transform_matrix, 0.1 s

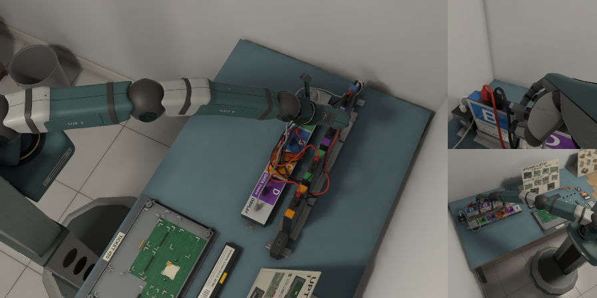R 601 -649 144, 59 -1 -81, -1 -100 0, 4, tips 19 33 107, 19 59 108, 6 44 65. Base. Camera -161 -800 1431, 36 27 -89, 48 -87 -7
matrix: 0.810 -0.009 0.586 0.601 -0.007 -1.000 -0.005 -0.649 0.586 0.001 -0.810 0.144; gripper: 0.004; thumb: 0.019 0.033 0.107; index: 0.019 0.059 0.108; middle: 0.006 0.044 0.065
base: 0.000 0.000 0.000

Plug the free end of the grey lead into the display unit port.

matrix: 0.810 -0.008 0.586 0.602 -0.007 -1.000 -0.004 -0.650 0.586 -0.001 -0.810 0.145; gripper: 0.000; thumb: 0.019 0.041 0.102; index: 0.020 0.049 0.103; middle: 0.006 0.045 0.064
